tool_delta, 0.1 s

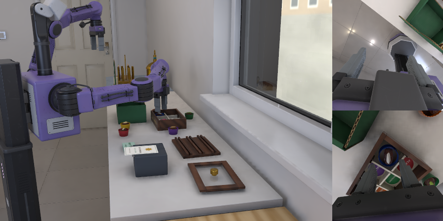R -36 437 1718, 0 100 0, 54 0 84, 50. L -391 139 1965, 0 100 0, 56 0 -83, 94. Base. Camera 509, -1 25 97, 100 2 0

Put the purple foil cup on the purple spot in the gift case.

R460464478499501507500 L500501500 B500500500
